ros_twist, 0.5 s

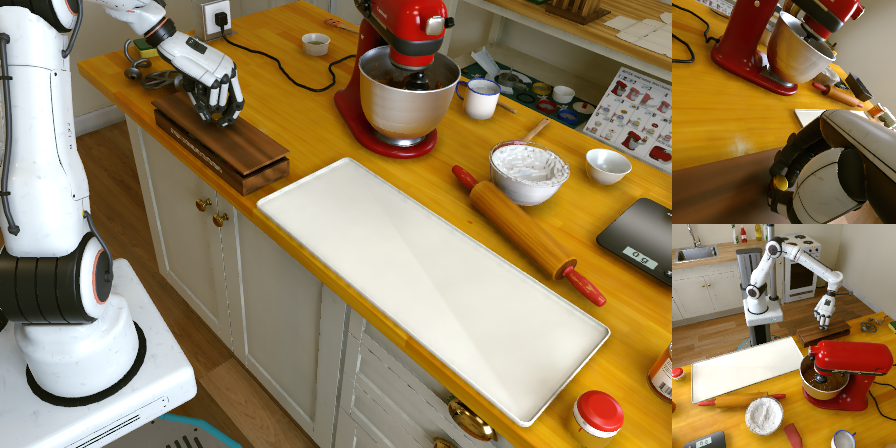R 478 395 997, 1 -2 -100, 76 -65 2, 13, tips 21 50 176, 35 85 178, 9 83 177, -15 61 80, -31 60 72. Base. Camera 39 -600 1649, 47 58 -67, 81 -58 6

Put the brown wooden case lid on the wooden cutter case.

twist: {linear: {x: -0.001, y: 0.000, z: -0.035}, angular: {x: 0.00, y: 0.00, z: 0.00}}
gripper: {position: 0.000}
thumb: {thumb_x: 0.002, thumb_y: 0.000, thumb_z: 0.000}
index: {index_x: 0.000, index_y: 0.000, index_z: 0.000}
middle: {middle_x: 0.001, middle_y: 0.003, middle_z: 0.003}
ring: {ring_x: 0.000, ring_y: 0.000, ring_z: 0.000}
little: {little_x: 0.000, little_y: 0.000, little_z: 0.000}
cmd_vel: {linear: {x: 0.000, y: 0.000}, angular: {z: 0.000}}
